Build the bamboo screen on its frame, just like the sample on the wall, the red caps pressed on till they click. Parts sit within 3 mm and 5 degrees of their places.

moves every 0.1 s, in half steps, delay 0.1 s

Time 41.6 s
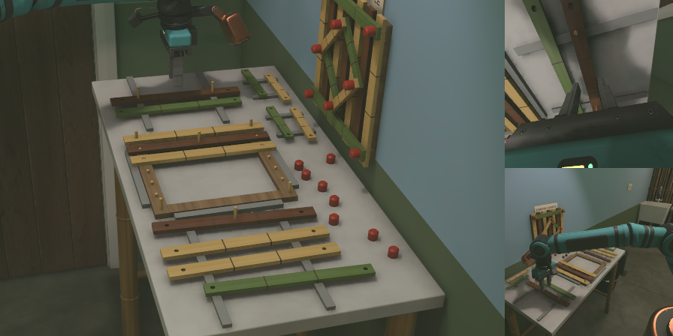C531 R464704669500600500471500596033

R499540497
R499532497
R501518498
hold
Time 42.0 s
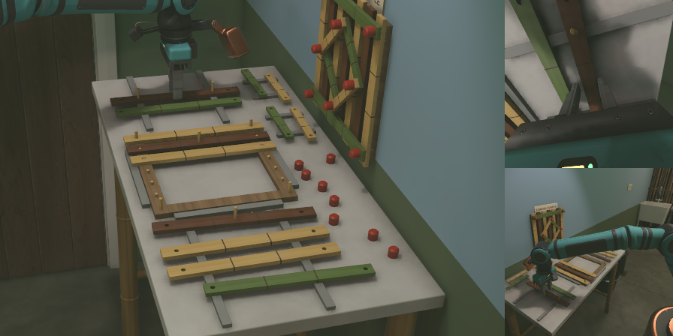C531 R464712669500600500471500596033

hold
R499498497
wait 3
R499496497500500500467
hold
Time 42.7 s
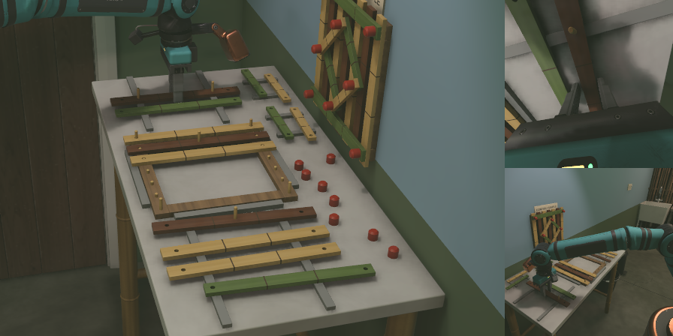C531 R464713669500600500471500596033

hold
hold
R499488497
R499470497
R501446494
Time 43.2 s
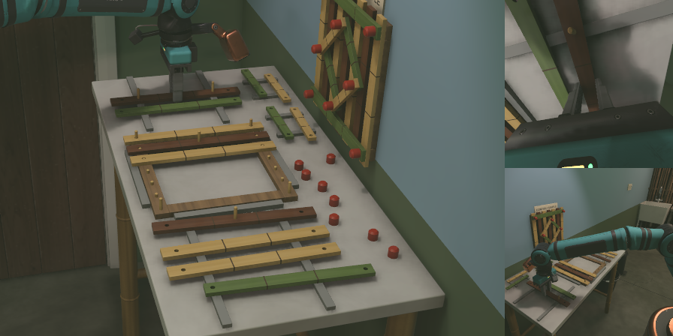C531 R464713669500600500471500596025

R502422488
R512418463
R521432427
R531456396
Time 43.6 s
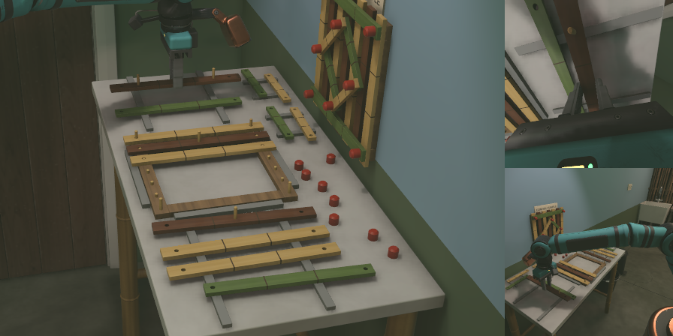C531 R465703667500600500471500596025

R537478378
R538490372
R539496370
R539496370
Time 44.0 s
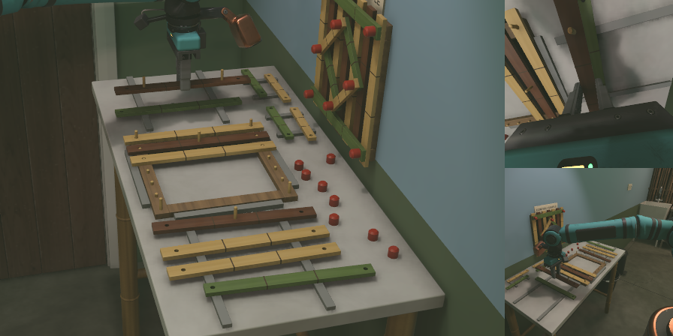C531 R471697648500600500471500596025

R538496372
R538496372
R538496372
R538498372
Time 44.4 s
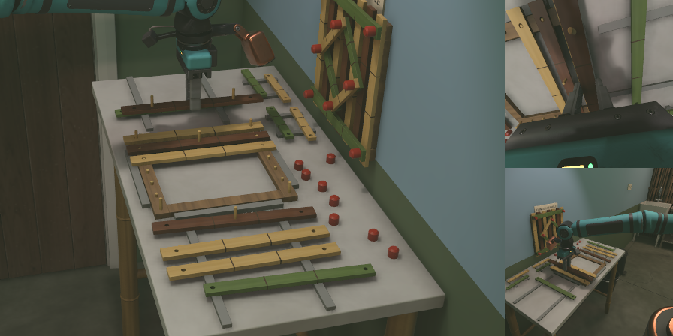C531 R477697627500600500471500596025

R538500372
R534508384
R528514401
R520520428
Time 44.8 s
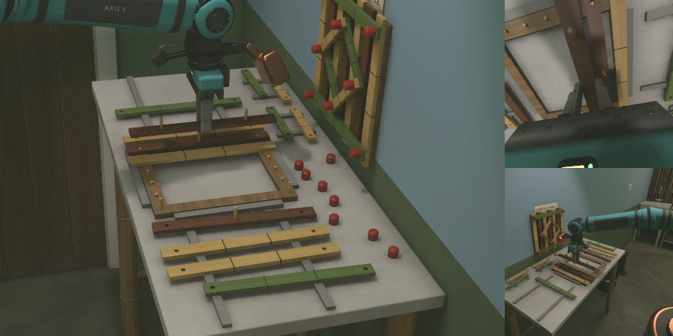C531 R484698605500600500471500596025

R511522456
R505516480
R500508491
hold
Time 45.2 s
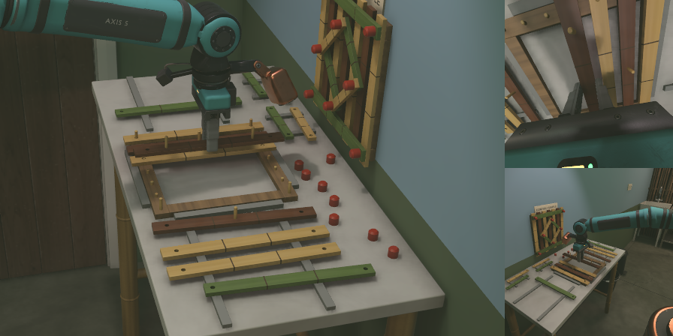C531 R487702595500600500471500596025

hold
hold
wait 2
R496498502
hold
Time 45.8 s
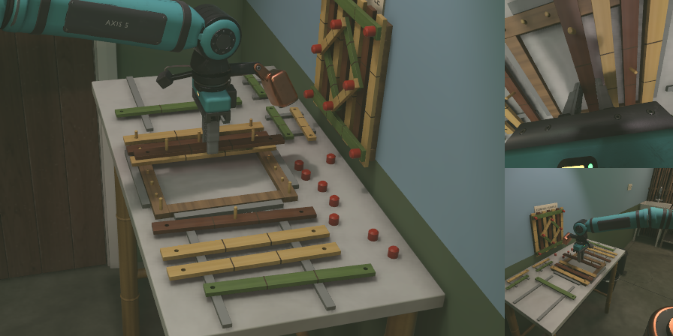C531 R487702595500600500471500596025

R496498502
hold
hold
R497512501
R497526501
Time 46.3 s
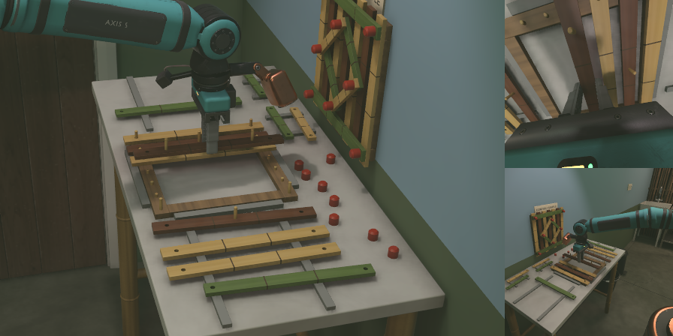C531 R486702595500600500471500596025

R497536501
R498534499
R498526499
R498520499
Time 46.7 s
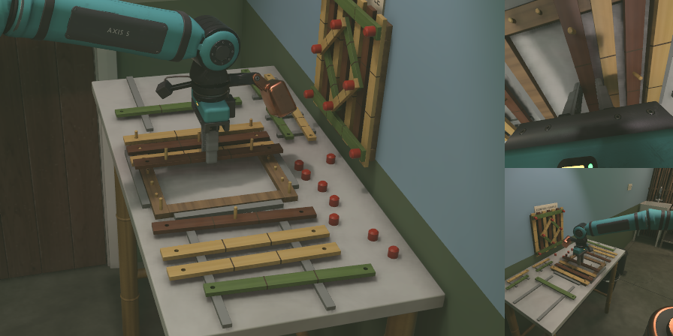C531 R486708596500600500471500596025

R498516499
R498512499
R500508500
hold
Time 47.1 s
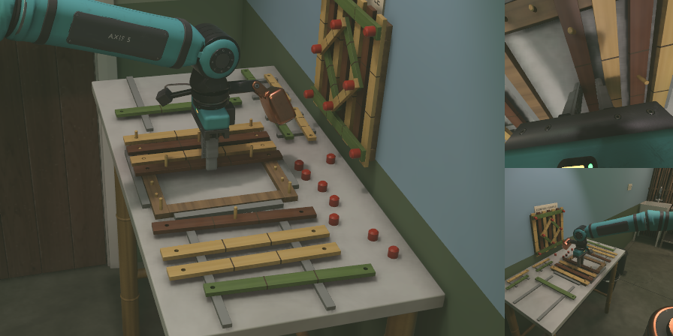C531 R486712595500600500471500596025

hold
hold
R498496499500500500510
R498496499500500500508
hold
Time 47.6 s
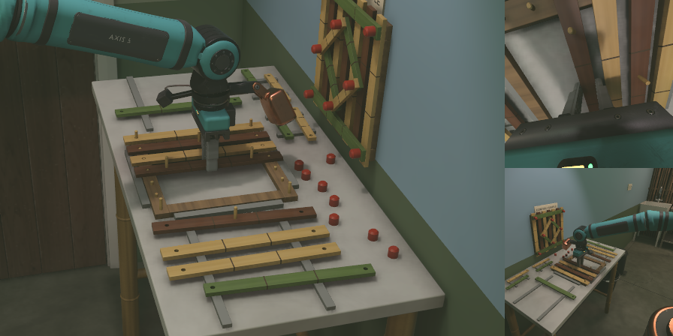C531 R487712596500600500471500596031

hold
R497494501
R497480501
R498462499
R500438491
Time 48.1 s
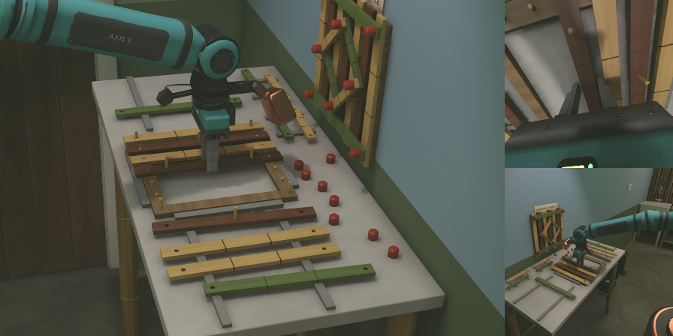C531 R487711596500600500471500596033

R504424477
R515430444
R524448413
R534472388
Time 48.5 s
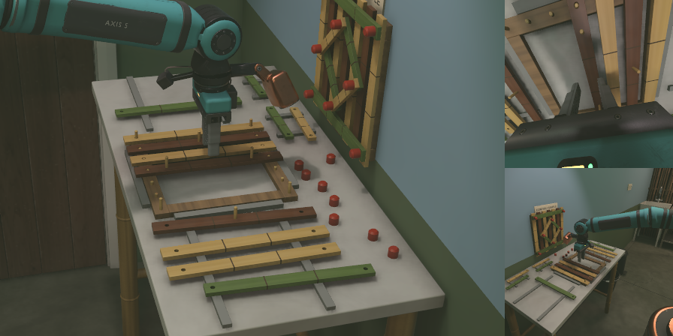C531 R488700592500600500471500596033

R536488380
R537496378
R535498377
R536496376
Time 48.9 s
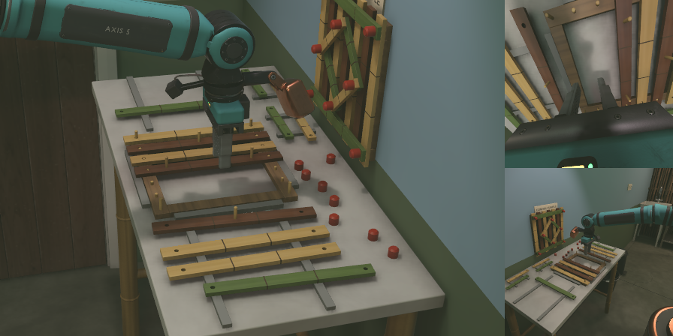C531 R494697573500600500471500596033

R536498376
R535500377
R533504381
R529510397
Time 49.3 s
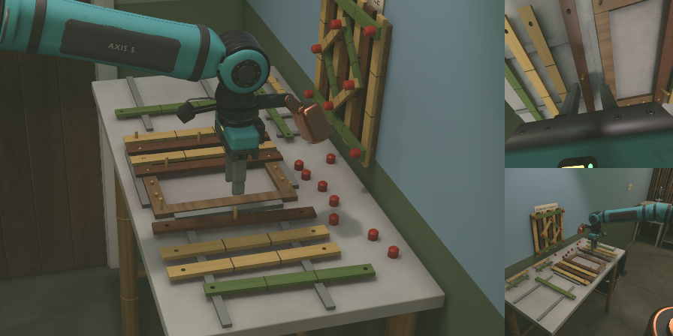C531 R500697551500600500471499596033

R524516417
R514520446
R508520470
R501512489
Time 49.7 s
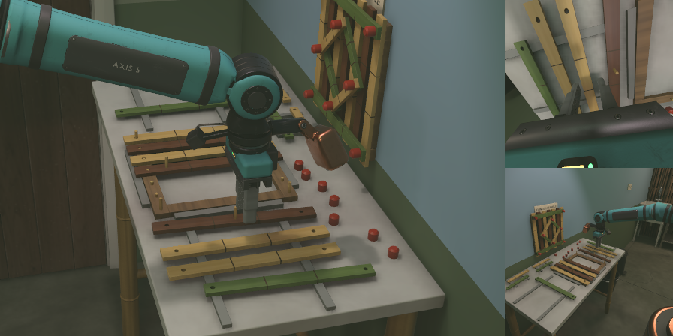C531 R505700536500600500471500596033

hold
hold
hold
R497512501
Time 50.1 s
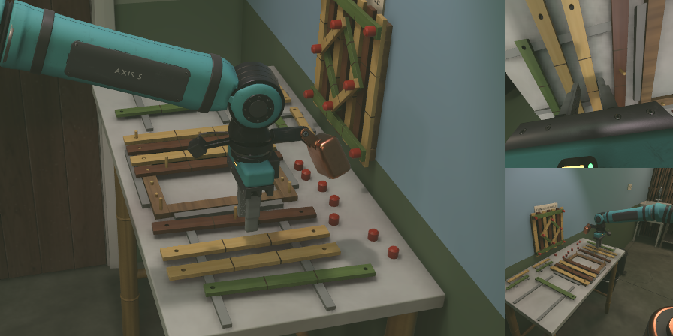C531 R505702534500600500471500596033

R497528501
R498542499
R497544498
R498538499
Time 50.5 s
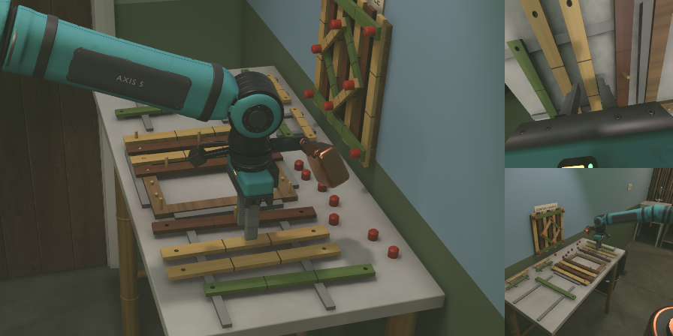C531 R505707534500600500471500596033

R496532500
R497518501
hold
hold
